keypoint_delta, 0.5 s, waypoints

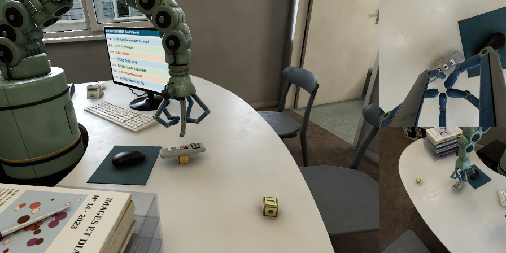R -42 374 724, -2 100 -1, -23 1 97, 9, tips 0 3 190, 15 -5 134, 8 11 133, -9 12 135, -15 -5 133. Camera 1205, -2 43 90, 100 4 0

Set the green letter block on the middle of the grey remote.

R539521423608460455600480438t500498502i501500499m501501500r500500498l500499500
